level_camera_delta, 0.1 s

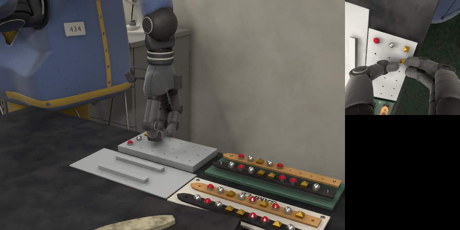R -27 377 940, 0 100 -1, 36 1 93, 13, tips 0 -19 159, 15 17 160, -15 17 160. Base. Camera 396, 0 32 95, 100 0 0

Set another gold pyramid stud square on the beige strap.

R500500500500500500499t500502500i500498500m500498500 B500500500
